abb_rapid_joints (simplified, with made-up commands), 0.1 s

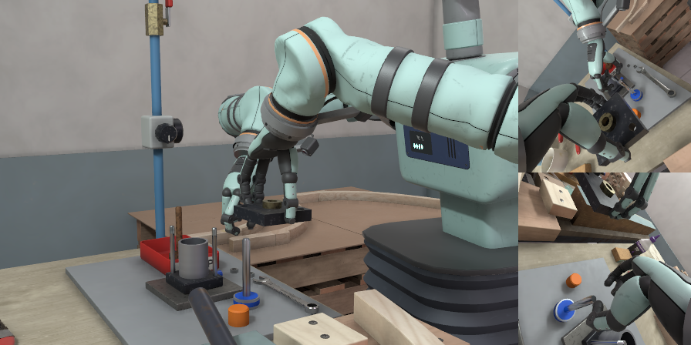R joints 84 33 -67 106 79 -84 76, 473 63 127, -1 0 -100, 76 66 -1, 16, tips 14 20 91, 14 60 92, 5 36 62. L joints 61 71 -35 108 129 -86 -2, 477 203 194, 0 0 -100, -28 96 0, 66, tips 11 1 105, 20 -77 106, 6 -78 105. Torso joints 222. Base. Camera 705 865 346, -30 -94 -15, -95 31 0
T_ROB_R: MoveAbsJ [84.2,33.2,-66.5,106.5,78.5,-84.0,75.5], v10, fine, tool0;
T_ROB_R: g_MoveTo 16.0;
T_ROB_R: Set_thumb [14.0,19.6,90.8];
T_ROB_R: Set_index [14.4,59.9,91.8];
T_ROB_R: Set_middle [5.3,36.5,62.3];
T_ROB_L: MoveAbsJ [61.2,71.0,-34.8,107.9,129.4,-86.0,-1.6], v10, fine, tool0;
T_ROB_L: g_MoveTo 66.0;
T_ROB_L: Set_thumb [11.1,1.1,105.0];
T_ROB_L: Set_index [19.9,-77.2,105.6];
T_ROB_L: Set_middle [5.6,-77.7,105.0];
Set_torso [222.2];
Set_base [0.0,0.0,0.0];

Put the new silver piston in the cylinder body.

T_ROB_R: MoveAbsJ [83.8,33.4,-66.5,106.6,78.1,-83.7,75.4], v30, fine, tool0;
T_ROB_R: g_MoveTo 16.4;
T_ROB_R: Set_thumb [14.1,19.2,90.8];
T_ROB_R: Set_index [14.4,60.1,91.8];
T_ROB_R: Set_middle [5.3,36.1,61.7];
T_ROB_L: MoveAbsJ [61.1,71.0,-34.8,107.9,129.6,-86.0,-1.7], v10, fine, tool0;
T_ROB_L: g_MoveTo 51.1;
T_ROB_L: Set_thumb [11.4,-10.0,106.2];
T_ROB_L: Set_index [19.5,-72.5,105.9];
T_ROB_L: Set_middle [5.7,-73.6,104.6];
Set_base [0.1,0.0,0.0];
